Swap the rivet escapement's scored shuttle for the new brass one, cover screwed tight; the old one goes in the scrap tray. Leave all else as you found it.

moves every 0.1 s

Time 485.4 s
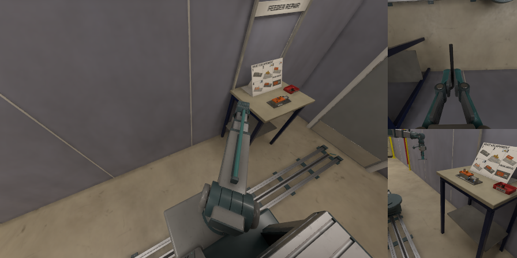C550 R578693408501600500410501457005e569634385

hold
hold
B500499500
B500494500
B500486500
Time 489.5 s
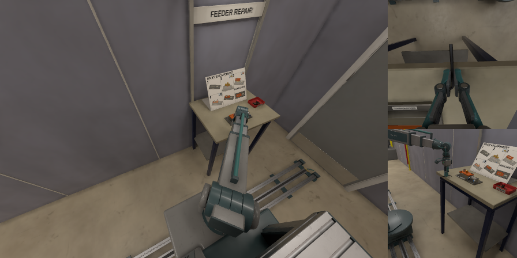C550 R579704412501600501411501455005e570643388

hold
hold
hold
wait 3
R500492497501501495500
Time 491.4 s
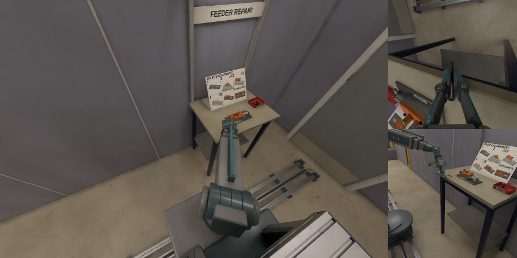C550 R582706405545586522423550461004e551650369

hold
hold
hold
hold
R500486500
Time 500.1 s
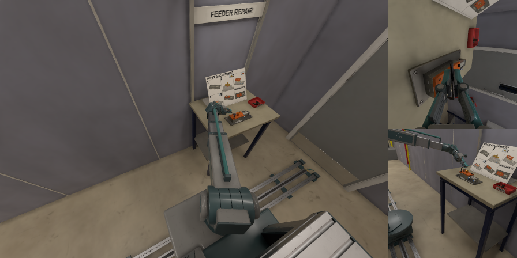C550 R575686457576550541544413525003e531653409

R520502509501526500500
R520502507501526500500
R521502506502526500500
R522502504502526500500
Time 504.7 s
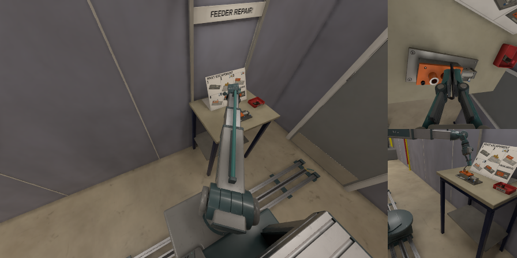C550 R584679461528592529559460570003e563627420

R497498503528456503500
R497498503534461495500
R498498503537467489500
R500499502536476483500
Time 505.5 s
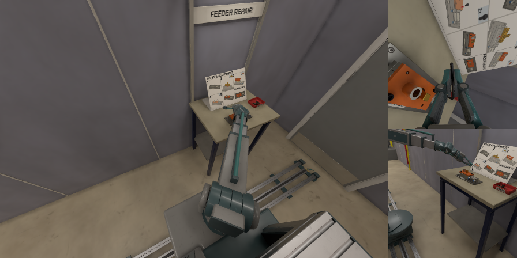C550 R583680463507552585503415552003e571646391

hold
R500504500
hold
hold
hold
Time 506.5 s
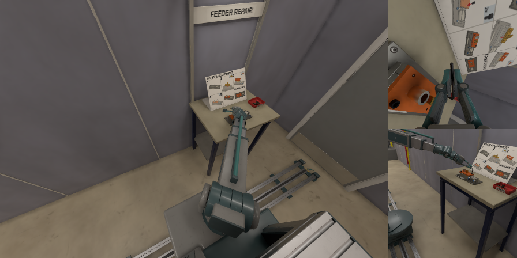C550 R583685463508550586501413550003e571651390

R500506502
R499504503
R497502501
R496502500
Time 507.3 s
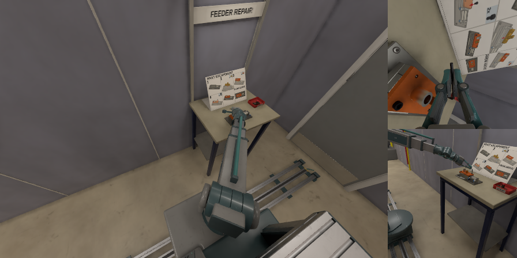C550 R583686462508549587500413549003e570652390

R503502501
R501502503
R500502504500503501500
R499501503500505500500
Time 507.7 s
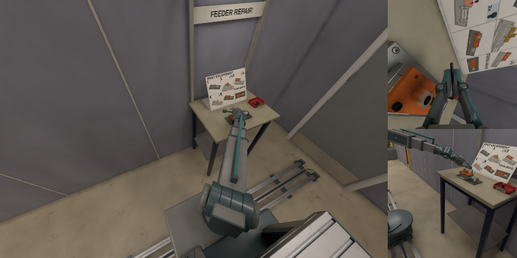C550 R584686463509550586502413550003e571652391

R499502505500509500500
R500502507500512500500
R500502509500515501500
R501502510500517501500
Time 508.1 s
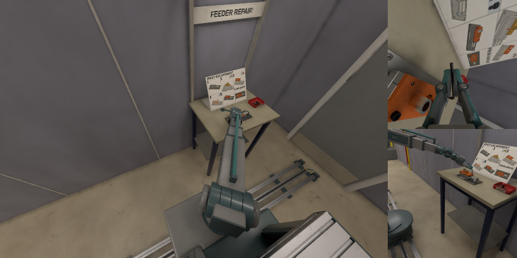C550 R584686465521550584508414550003e566653393

R501502511500519501500
R502502512501521501500
R504502513501523502500
R505501514501524502500
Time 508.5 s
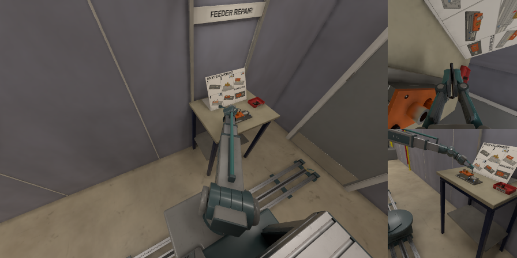C550 R584686468540550577518414547003e558653400

R506501514501525502500
R508501514502525502500
R509501514502525501500
R510501514502525501500
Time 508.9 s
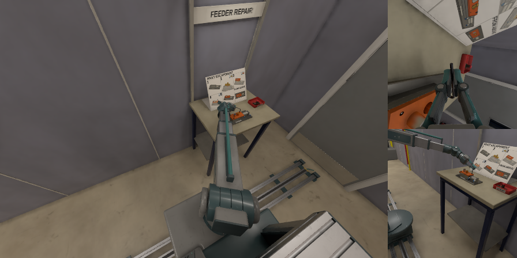C550 R586686471556550566528413541003e550653410

R511502514501525501500
R512502513501525501500
R513502513501525501500
R514502512502525501500
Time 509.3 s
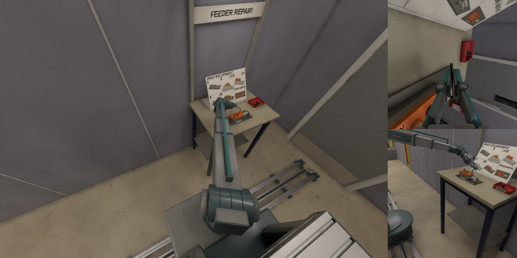C550 R589686475574550546539413531003e545653423

R515502511502525501500
R516501510502525501500
R517501509502525501500
R518502508502525501500
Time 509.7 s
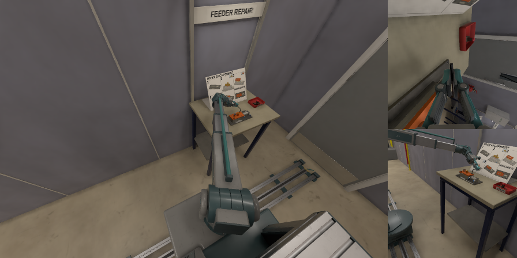C550 R593686477583550524546413519003e543654437

R518502507502525500500
R519502505502525500500
R520501504502525500500
R521501503502525500500
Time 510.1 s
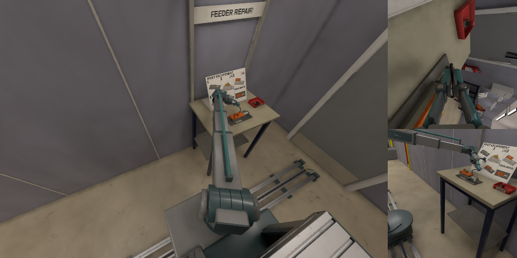C550 R597686479587549501549413506003e545654452

R519501501502522500500
R516501501502515500500
R512501500
hold
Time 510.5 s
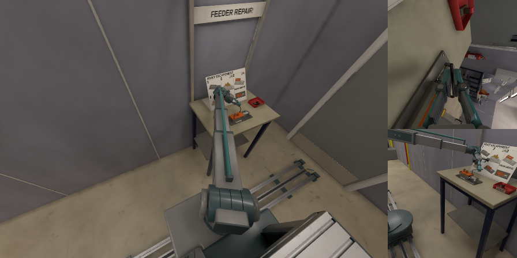C550 R599686479586550488550413498003e548654461

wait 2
R505501500500501500500
R502501500499499500500
R500500500498498500500
R498500500499497500500
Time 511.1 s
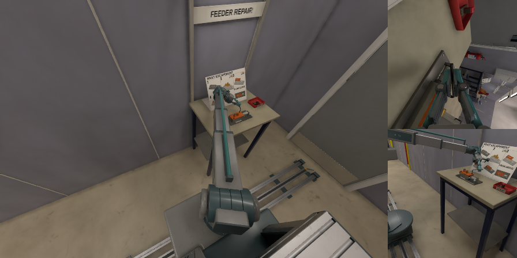C550 R598686479586549488550413499003e547654461

R498500500499497500500
R499500500500497500500
hold
hold
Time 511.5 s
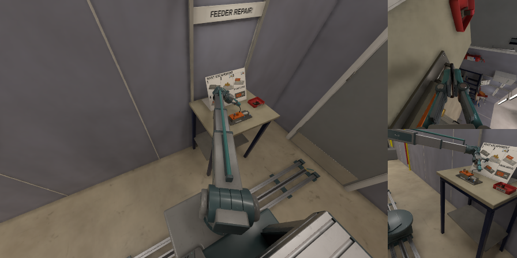C550 R598686479586549491550413501003e546654460

hold
R500500500500499500513
hold
hold
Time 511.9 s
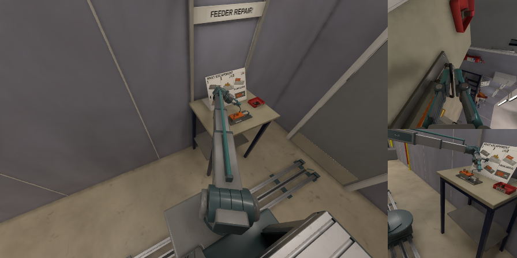C550 R598686479587549492550413502008e546654459

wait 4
R499500500
hold
hold
hold
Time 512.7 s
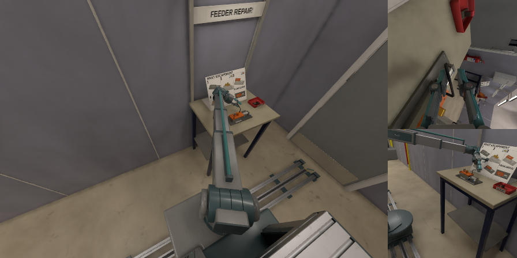C550 R598686479587549492550413502019e546654459

hold
R496498501
R492496501
R488494502
R487493501
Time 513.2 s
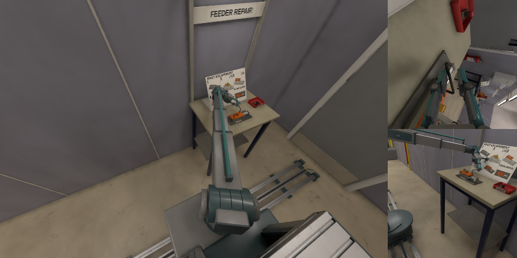C550 R595685479587549492550413502019e544653459

R487491502
R489489501
R493482501499502503500
R498476500498503506500
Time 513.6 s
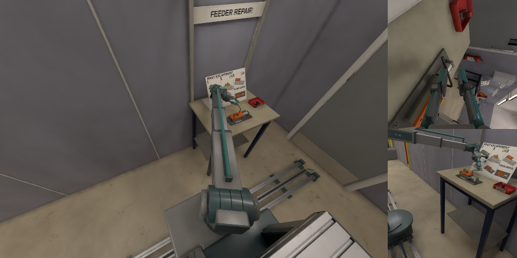C550 R592682479586550491550414502019e541650460

R503478500497507516500
R506485498495510526500
R509492498495513537500
R510498499495514544500
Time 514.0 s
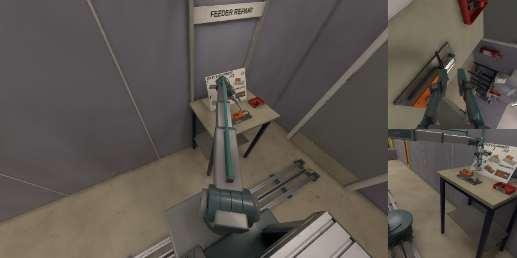C550 R593676479571568481569428500019e550636465

R510500499496513549500
R510500500497512551500
R510500499499510552500
R510499500502509552500
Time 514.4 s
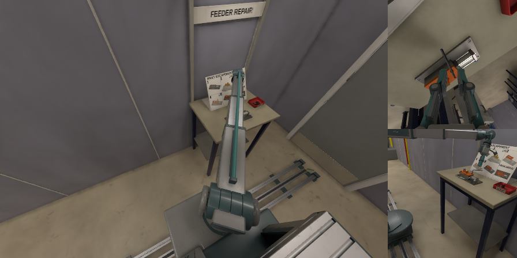C550 R597677479516594470597480489019e577624471

R510499500505507552500
R510499501508506552500
R511498501512505552500
R511498501515505551500
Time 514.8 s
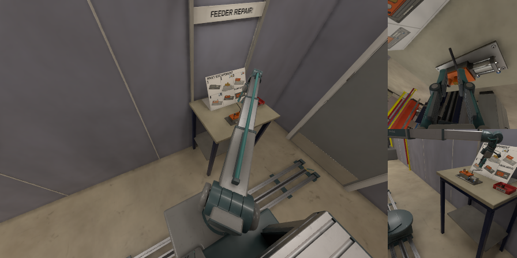C550 R600676479461590478592536484019e608624469

R512498500518504550500
R512499501520503548500
R511503501520502542500
R509509500517502533500
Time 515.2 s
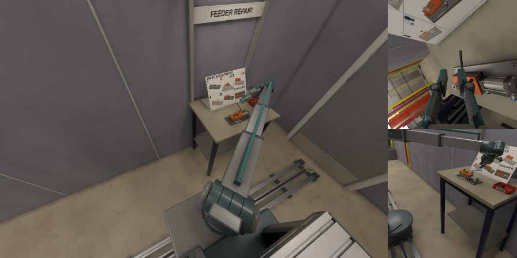C550 R603676479422562495562578494019e634637461

R506516500512502521500
R503521500
R501517500503501505500
R501511500
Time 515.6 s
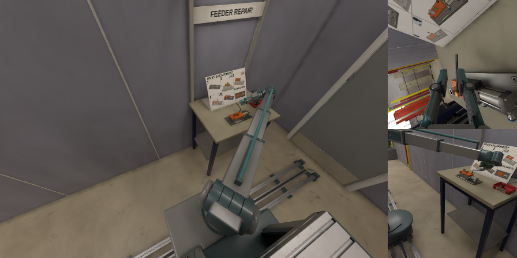C550 R604682479414551501551586499019e640649458

hold
hold
hold
hold
R497505501498500501500
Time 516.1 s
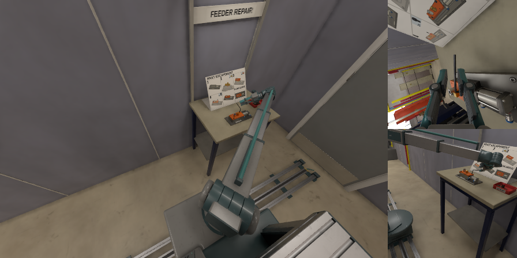C550 R605683479414550501550586499019e641651458

R494510501497500502500
R489513501
R486512501
R485510500
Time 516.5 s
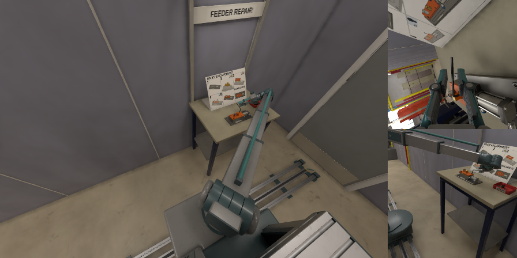C550 R602686480413549499549587497019e639655458

R486508500
R489506500
R492504500
hold
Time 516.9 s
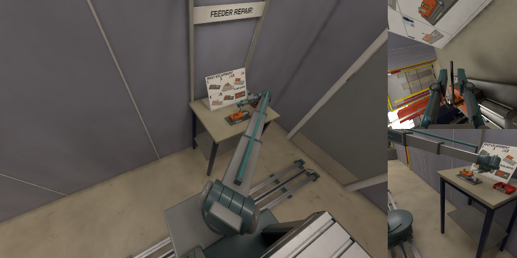C550 R598688480413549500549587497019e635657458

hold
R499500500500500500481
hold
hold
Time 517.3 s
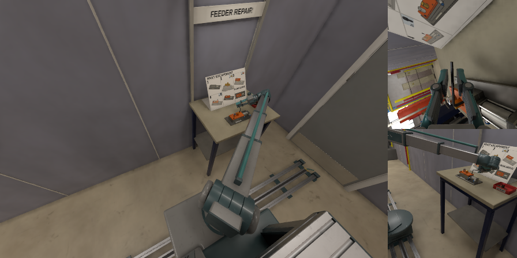C550 R597688480413549500549587497012e635657458

hold
hold
hold
hold
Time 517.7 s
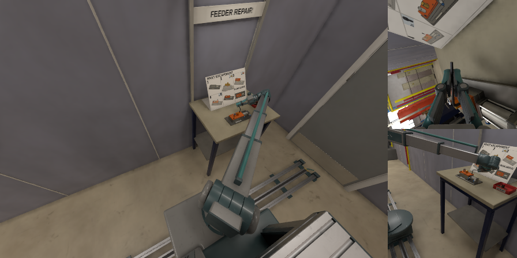C550 R597688480413549499549587497003e635657458

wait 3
R501500501
hold
hold
R502499500504501500500
R502497499507503499500
R503495498510504499500
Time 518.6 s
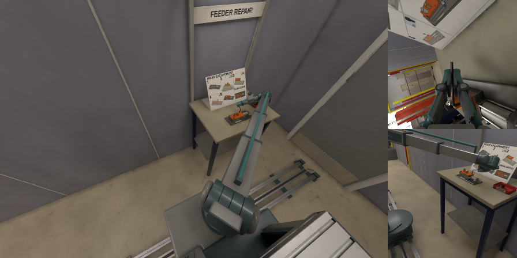C550 R598688479413549503549587499003e635656457

R503494498511505499500
hold
R501497499505502499500
R501498500
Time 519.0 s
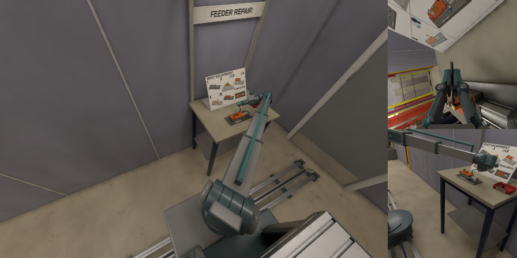C550 R598686479413549510550587505003e635655452

R501497500
R501496500
R500495500
R500493501
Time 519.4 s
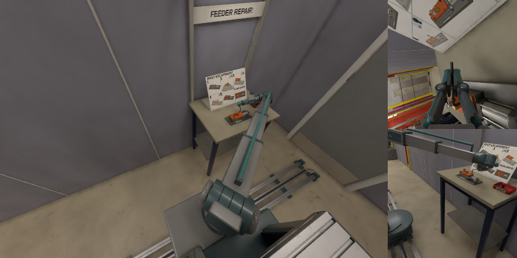C550 R598686479414549511550586505003e635654451

R500492501
R500493500
R500495500
R500496499
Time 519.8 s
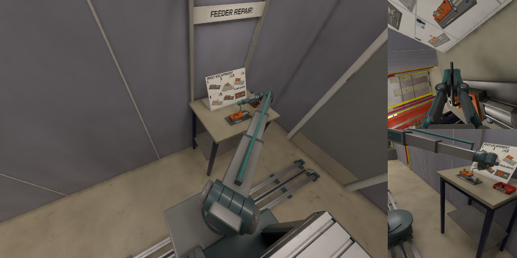C550 R598683479414549511550586505003e635652451

hold
hold
R500500500
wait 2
R499490499498500500500
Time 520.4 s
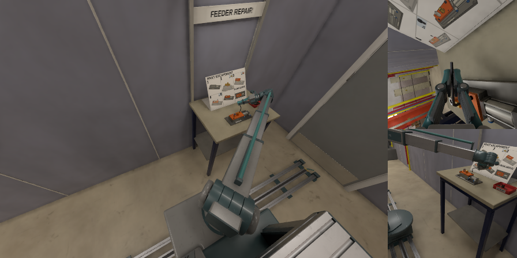C550 R598683479414549511550586505003e635651451

R497480498495501499500
R492479494486505497500
R485485490476509495500
R478495485466514492500
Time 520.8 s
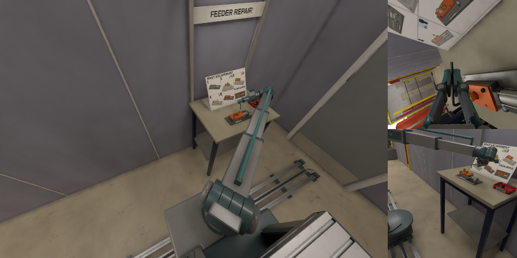C550 R596677477416553508552585492003e632645451

R473502482460518489500
R470506479457521486500
R470508479456524484500
R469508479457526482500
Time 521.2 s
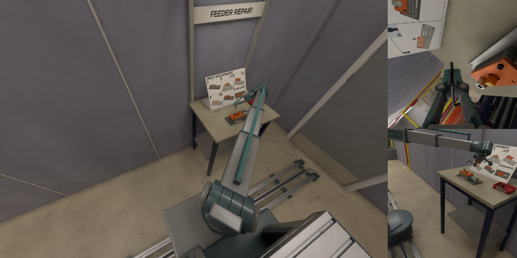C550 R586679470426568497556558441003e619639450

R469509478458528481500
R469509478461530479500
R469509478463532477500
R469508478465534476500
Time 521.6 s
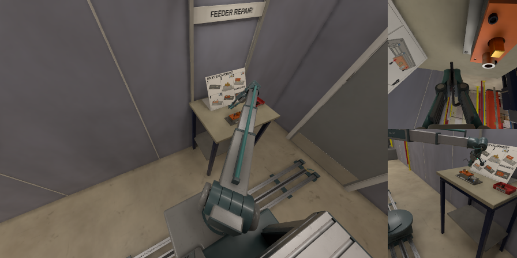C550 R577682463442580487538513409003e603635448

R468508478468535475500
R469508478471537473500
R468508478473538472500
R468508478476539471500
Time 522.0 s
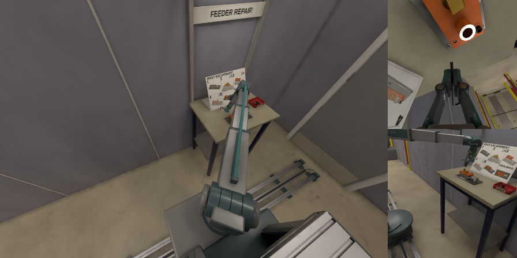C550 R568684457458589480503480402003e584633444

R468508478479540470500
R469508478483540470500
R469509479486541469500
R470511480490539470500
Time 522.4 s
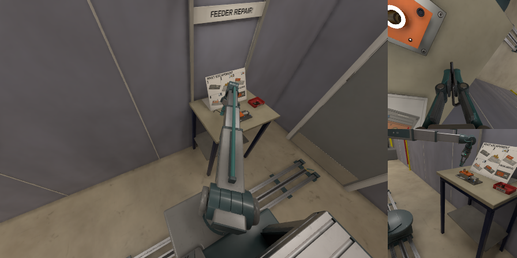C550 R557688449482595475447469421003e565632439

R473514482493536473500
R480518486496527480500
R488521491498517487500
R494524495499509493500
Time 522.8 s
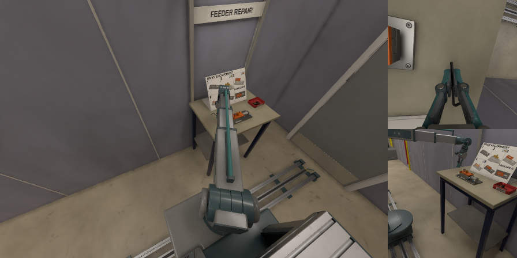C550 R550693444495596473422480441003e551636435

R498525498
R499524500
R500522500
R500516500
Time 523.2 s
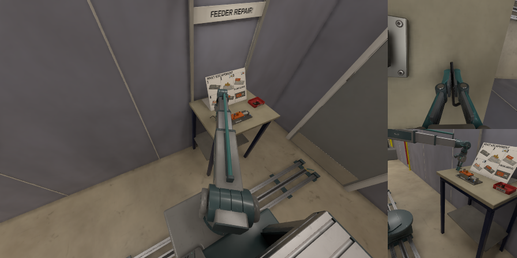C550 R550701444497596473420481443003e549642435

R500510500
hold
R500502500500500500510
R500501500500500500507
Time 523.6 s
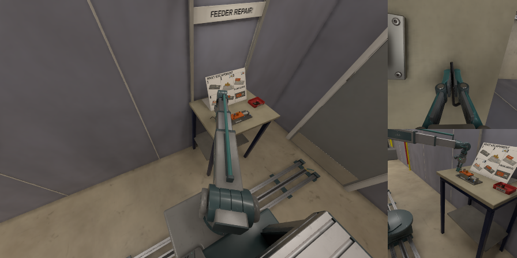C550 R550703444497596473420481443004e549645435

hold
hold
hold
hold
R500490502
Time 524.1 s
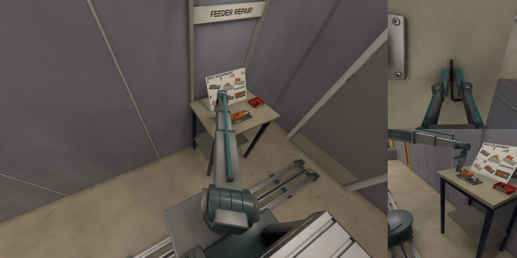C550 R550703444497596473420481443013e549645435

R500480504500500500540
R500469501500500500540
R499462495501500500540
R498454484501500500540
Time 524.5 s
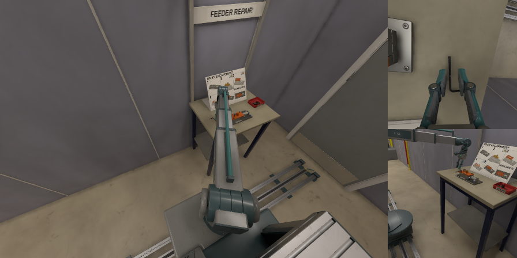C550 R550693444497596474420482443027e549638435

R497446475502500500540
R496441469502500500540
R496440467503500500540
R496447470502500500535
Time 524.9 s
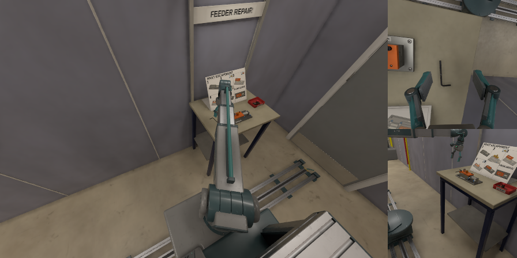C550 R549677436497597476420483442075e548622425

R497456475502500500500
R498472484
hold
hold
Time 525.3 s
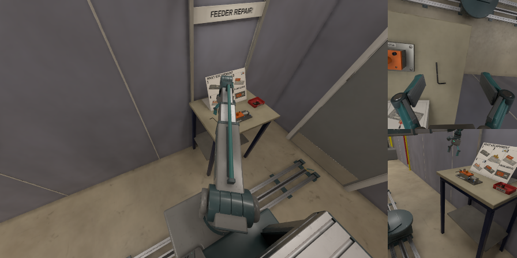C550 R548666430497598478420484442096e547612417

hold
R500499500
hold
hold
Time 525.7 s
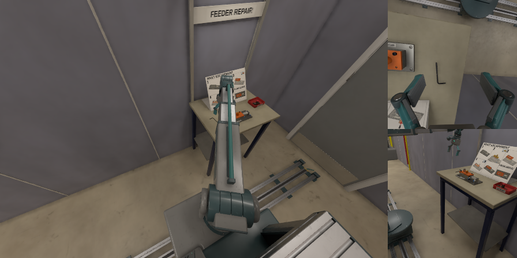C550 R548665429497597478420484442096e547612417

hold
hold
hold
hold
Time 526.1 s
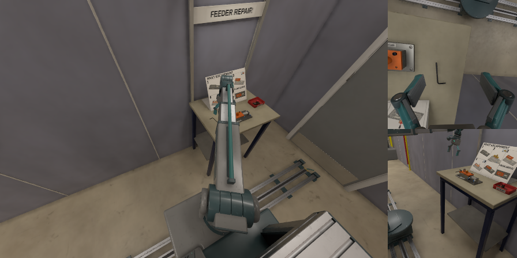C550 R548665429497597478420484442096e547612417

done
